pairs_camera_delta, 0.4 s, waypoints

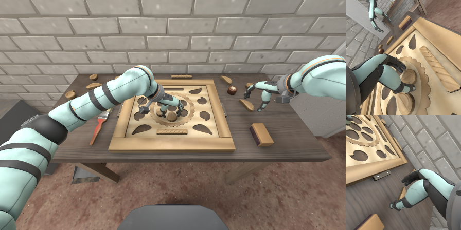R 308 -49 480, 0 62 78, -29 -75 59, 60, tips 13 3 105, 18 75 105, 3 75 105. L -5 -1 517, -1 62 79, -98 17 -14, 46, tips 12 -9 105, 18 -67 105, 3 -67 105. Base. Head 0 40. Camera 452, 0 -62 -79

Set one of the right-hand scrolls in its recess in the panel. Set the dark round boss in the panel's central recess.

R: position x=+1 y=-45 z=+42 rotation rx=+0.5 ry=+1.8 rz=+1.9 grip=+1 thumb thumb_x=+0 thumb_y=+0 thumb_z=+0 index index_x=+0 index_y=+0 index_z=+0 middle middle_x=+0 middle_y=+0 middle_z=+0 | L: position x=-79 y=-25 z=-27 rotation rx=+0.4 ry=-14.6 rz=-19.0 grip=+20 thumb thumb_x=+1 thumb_y=+9 thumb_z=+0 index index_x=+0 index_y=-11 index_z=+0 middle middle_x=+0 middle_y=-11 middle_z=+0 | base forward=+0 left=+0 turn_left=+0.0
